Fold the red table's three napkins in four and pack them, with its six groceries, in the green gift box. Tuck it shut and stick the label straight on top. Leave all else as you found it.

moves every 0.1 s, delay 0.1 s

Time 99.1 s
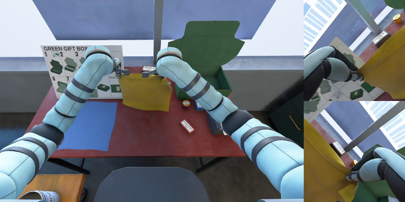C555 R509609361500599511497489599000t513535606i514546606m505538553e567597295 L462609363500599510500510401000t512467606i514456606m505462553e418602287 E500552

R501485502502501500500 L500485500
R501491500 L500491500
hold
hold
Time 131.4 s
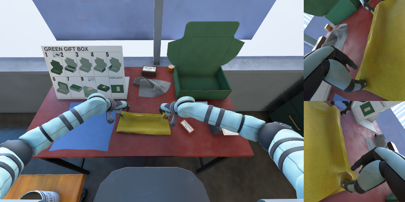C554 R517662341500600499433500574017t513519604i513560605m505536563e592599285 L461662344500600500430500429017t512481604i512440605m506463562e399603273 E500552

R501499497 L500499498
L500499498
L500499498
R500499498
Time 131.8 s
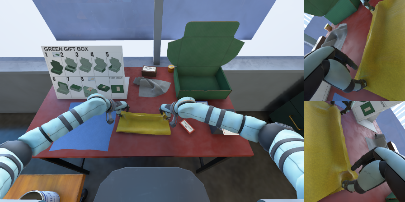C554 R517662340500600499433500574017t513519604i513560605m505536563e593599284 L461662344500600500430500429017t512481604i512440605m506464562e399603272 E500552

hold
hold
R500498499 L500498499
R501494499 L500494498
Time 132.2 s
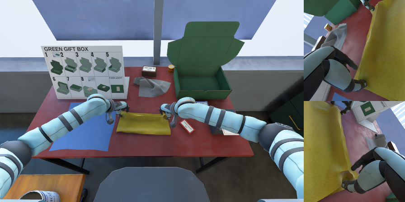C554 R517662340500600499433500574017t513519604i513560605m505536563e593599284 L461662344500600500430500429017t512481604i512440605m506464562e399603272 E500552

R501489499 L500489498
R501484499 L500484499
R502481499e507490506 L499481498
R504481498 L497481498
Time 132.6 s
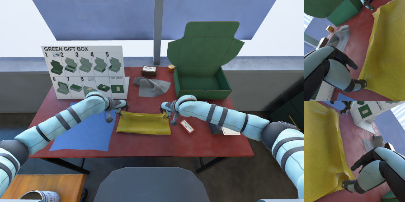C554 R517657340500600500433500574017t513519604i513560605m505536563e594597285 L461657344500600501430500429017t512481604i512440605m506464562e398602273 E500552

R507482497 L495483498
R512482497 L492484497
R515484497 L490486497
R514488497 L491490498
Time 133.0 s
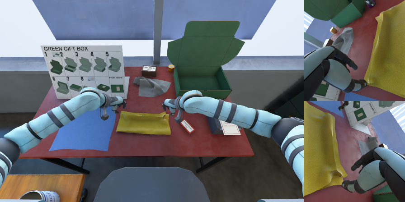C555 R521650339500600500433500574017t513519604i513560605m505536563e599592285 L458650343500600501430500429017t512481604i512440605m506464562e394598272 E500552

R511492497 L493493498
R506495498 L496496498
hold
hold
